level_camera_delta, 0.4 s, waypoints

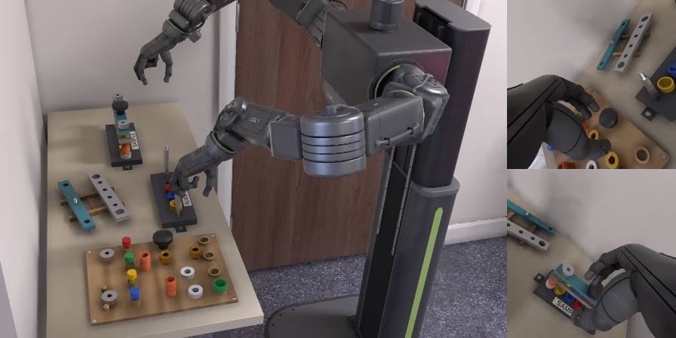R -218 641 1429, 0 100 0, -96 0 -27, 40, tips 13 13 104, 20 66 105, 5 66 105, -9 34 55, -18 32 50. L -91 722 1055, 0 100 0, 100 0 2, 35, tips 12 -15 105, 20 -64 106, 6 -63 105, -8 -34 55, -18 -34 49. Base. Camera 856, 2 53 85, 100 -4 0

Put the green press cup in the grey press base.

R500500500500500500501t500500500i500500500m500500500r500500500l501500500 L557540364500491500501t500500500i500500500r500500499l500500501 B500500500
